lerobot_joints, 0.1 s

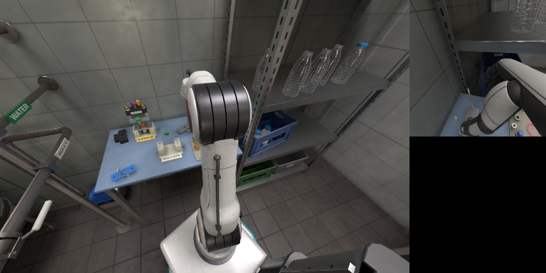R joints 28 9 106 -72 48 126, 596 -425 1000, 58 -26 -77, -41 -91 0, 76, tips 22 0 176, 22 133 178, 9 62 105, -14 57 94, -30 55 85. Torso joints 391. Base. Camera 2 103 1461, 54 -46 -70, -65 -76 0
{"j1.pos": 28.2, "j2.pos": 9.2, "j3.pos": 105.5, "j4.pos": -72.5, "j5.pos": 47.6, "j6.pos": 126.1, "grip.pos": 56, "thumb_x.pos": 21.7, "thumb_y.pos": 0.3, "thumb_z.pos": 176.4, "index_x.pos": 21.8, "index_y.pos": 133.4, "index_z.pos": 178.1, "middle_x.pos": 8.6, "middle_y.pos": 61.9, "middle_z.pos": 105.1, "ring_x.pos": -14.1, "ring_y.pos": 56.9, "ring_z.pos": 93.7, "little_x.pos": -30.3, "little_y.pos": 55.5, "little_z.pos": 84.5, "t1.pos": 391.4, "forward.pos": 0.0, "left.pos": 0.0, "turn_left.pos": 0.0}

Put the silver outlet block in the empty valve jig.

{"j1.pos": 27.9, "j2.pos": 14.0, "j3.pos": 100.4, "j4.pos": -71.8, "j5.pos": 48.4, "j6.pos": 125.1, "grip.pos": 51, "thumb_x.pos": 21.6, "thumb_y.pos": 4.3, "thumb_z.pos": 176.4, "index_x.pos": 21.7, "index_y.pos": 129.2, "index_z.pos": 178.1, "middle_x.pos": 8.6, "middle_y.pos": 61.9, "middle_z.pos": 105.2, "ring_x.pos": -14.2, "ring_y.pos": 56.9, "ring_z.pos": 93.6, "little_x.pos": -29.9, "little_y.pos": 55.5, "little_z.pos": 84.7, "t1.pos": 391.3, "forward.pos": 0.0, "left.pos": 0.1, "turn_left.pos": 0.0}
